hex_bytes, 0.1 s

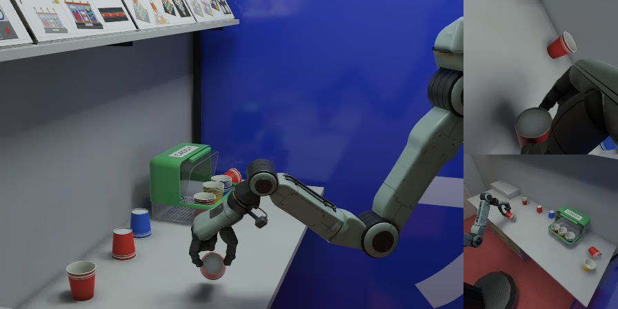R -44 643 1368, 1 96 27, -100 3 -6, 32, tips 19 20 148, 19 89 150, 8 53 86, -13 48 76. Base. Camera 742, 0 26 97, 100 -1 0

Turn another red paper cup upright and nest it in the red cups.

7917DB8AE80166383EBC2800800800800800800800800800800800800800800800
